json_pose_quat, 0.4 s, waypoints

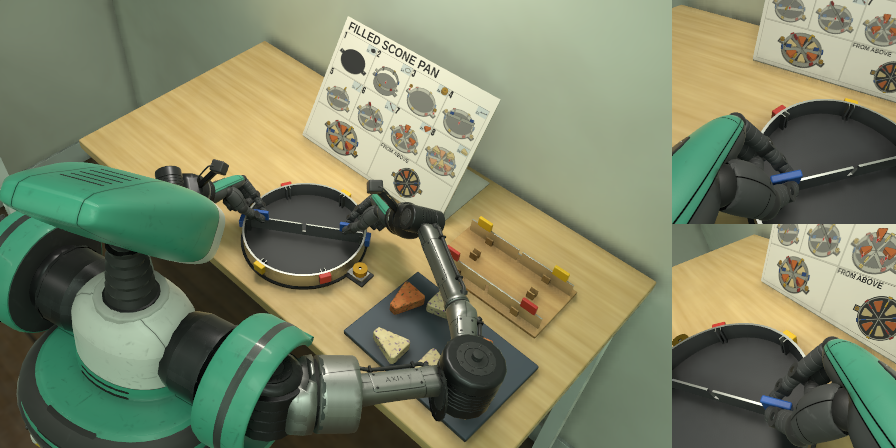R 545 -79 921, -30 60 -74, 93 35 -10, 0, tips 18 36 125, 21 53 126, 7 45 63, -10 43 56, -22 41 51. L 480 96 919, 17 -65 -74, -93 -35 9, 0, tips 14 -39 124, 16 -56 125, 7 -45 62, -10 -42 56, -22 -42 51. Base. Camera -310 -525 2002, 58 33 -75, 50 -86 1
{"right": {"position": [0.545, -0.079, 0.921], "rotation": [0.322, -0.546, -0.755, -0.167], "gripper": 0.000, "thumb": [0.018, 0.036, 0.125], "index": [0.021, 0.053, 0.126], "middle": [0.007, 0.045, 0.063], "ring": [-0.010, 0.043, 0.056], "little": [-0.022, 0.041, 0.051]}, "left": {"position": [0.480, 0.096, 0.919], "rotation": [0.239, 0.776, -0.518, 0.268], "gripper": 0.000, "thumb": [0.014, -0.039, 0.124], "index": [0.016, -0.056, 0.125], "middle": [0.007, -0.045, 0.062], "ring": [-0.010, -0.042, 0.056], "little": [-0.022, -0.042, 0.051]}, "base": [0.000, 0.000, 0.000]}

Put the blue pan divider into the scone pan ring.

{"right": {"position": [0.544, -0.078, 0.911], "thumb": [0.022, 0.051, 0.120], "index": [0.019, 0.038, 0.120], "middle": [0.007, 0.044, 0.063], "little": [-0.021, 0.041, 0.051]}, "left": {"position": [0.480, 0.096, 0.910], "rotation": [0.237, 0.772, -0.524, 0.272], "thumb": [0.017, -0.054, 0.119], "index": [0.018, -0.043, 0.120], "middle": [0.006, -0.045, 0.062], "ring": [-0.011, -0.043, 0.056], "little": [-0.021, -0.041, 0.052]}}
